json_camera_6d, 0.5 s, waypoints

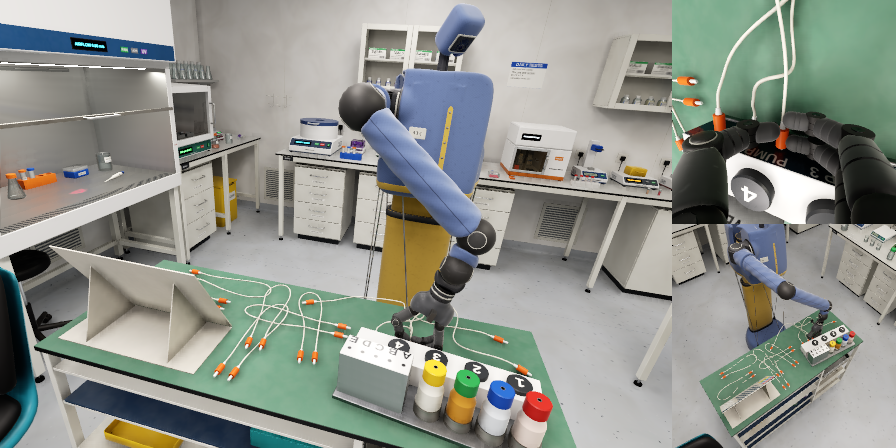R 205 332 998, -34 83 43, 89 44 -14, 4, tips 0 -16 159, 15 8 161, -15 13 161. Base. Camera 718, 6 -92 -38
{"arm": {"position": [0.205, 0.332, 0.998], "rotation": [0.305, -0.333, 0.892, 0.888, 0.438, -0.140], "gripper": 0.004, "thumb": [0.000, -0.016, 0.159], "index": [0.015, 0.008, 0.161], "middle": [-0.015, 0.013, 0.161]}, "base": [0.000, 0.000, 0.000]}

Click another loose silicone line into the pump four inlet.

{"arm": {"position": [0.201, 0.336, 0.988], "rotation": [0.307, -0.334, 0.891, 0.888, 0.439, -0.141], "gripper": 0.000, "thumb": [0.000, 0.001, 0.149], "index": [0.015, -0.006, 0.152], "middle": [-0.015, -0.002, 0.153]}, "base": [0.000, 0.000, 0.000]}
